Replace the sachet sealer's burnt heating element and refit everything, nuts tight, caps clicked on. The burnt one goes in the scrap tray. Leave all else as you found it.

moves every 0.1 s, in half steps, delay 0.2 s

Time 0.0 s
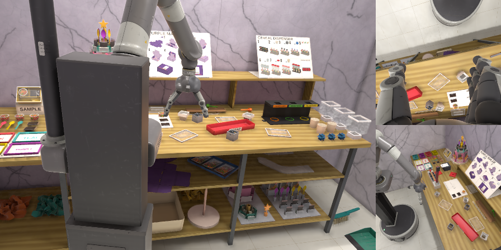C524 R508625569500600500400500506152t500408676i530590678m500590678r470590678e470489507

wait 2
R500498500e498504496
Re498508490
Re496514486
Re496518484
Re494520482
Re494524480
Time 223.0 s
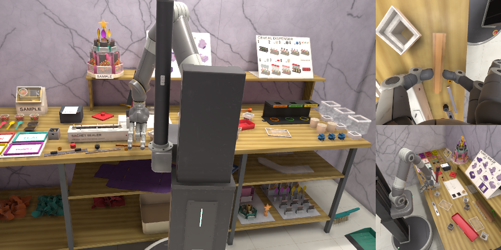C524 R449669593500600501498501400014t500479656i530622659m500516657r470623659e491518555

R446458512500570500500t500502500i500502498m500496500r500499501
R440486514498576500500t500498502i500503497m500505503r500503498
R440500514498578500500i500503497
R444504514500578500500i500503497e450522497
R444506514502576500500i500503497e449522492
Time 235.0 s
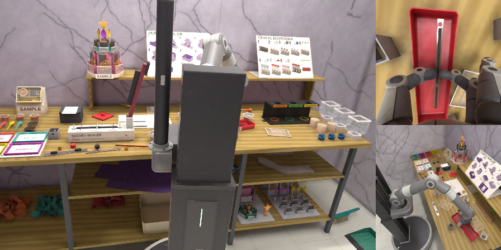C524 R573678667484599500455493589004t500484658i530607671m500511660r470599675e536553601

hold
R502500498
Rt500503498i500501499m500495497
Rt500501499m500498499
Rt500499500i500501500m500501500
R498500500t500498500m500502500
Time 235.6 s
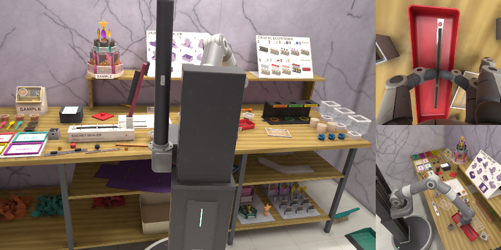C524 R573679667484599500455493589004t500484658i530606672m500511660r470599675e537554601

Rt500496500m500504500
Rt500495500m500505500
Ri500509494m500505500r500512492
Rt500498500i500514490m500504500r500519488
Ri500511492r500519487
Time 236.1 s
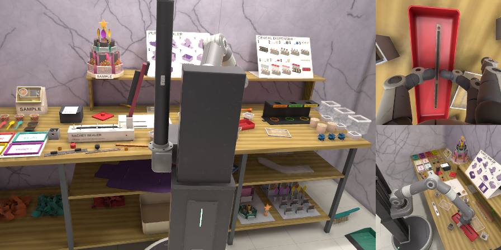C524 R573679667484599500455493589011t500481658i530606671m500515660r470599675e537554601

Ri500507494r500513490
R500498500i500506495
R500488500r500505496
R500476500r500505496
R500466500i500503497r500505496
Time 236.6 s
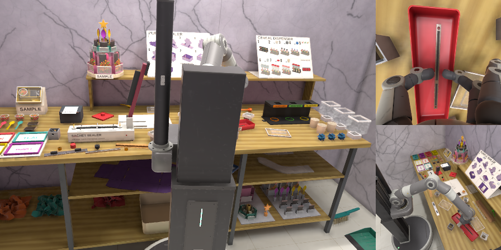C524 R573679667484599500455493589016t500479658i530620661m500519660r470619662e537553601

R498462502
R489458511498502498500i500502498r500502498
R475458525494506495500i500504496
R446478550489514489500
R424504572488520485500
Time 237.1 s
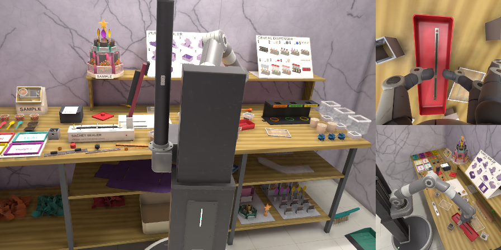C524 R571669669485599499457494590017t500479658i530622660m500519660r470624657e533549599

R411514583486522482500e429580547
R417516579486522480500
R433528565490516483500
R451538547495510489500
R477538524498506496500
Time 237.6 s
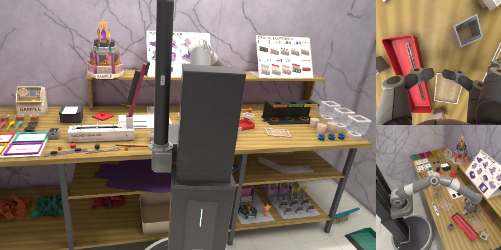C524 R551670688500599488475511596017t500479658i530622659m500519660r470625657e517571610

R493530507
R500516500
hold
hold
hold
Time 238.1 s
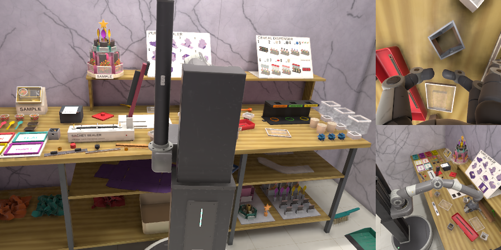C524 R546678693503599486479514597017t500479658i530622659m500519660r470625657e517578612

hold
R498504500500502502500
R496510502500504502500
R496514502
R498514500
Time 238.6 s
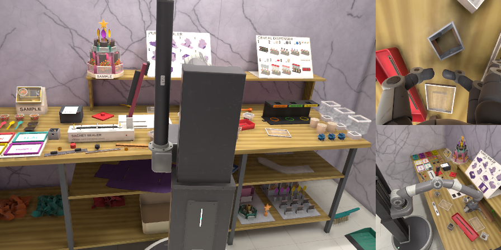C524 R546678693502599486480514597017t500479658i530622659m500519660r470625657e517578612

R500514500
R500512500
R500506500
Ri500502498
Ri500503498
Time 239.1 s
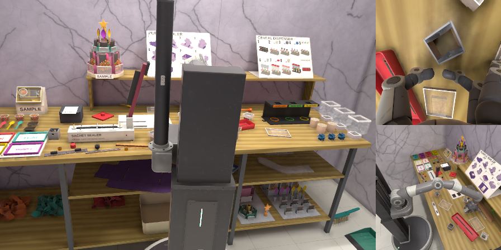C524 R545682693501599486481514597017t500479658i530622659m500519660r470625657e517581613

hold
Ri500503497
hold
Ri500501500
R504502496498500500500
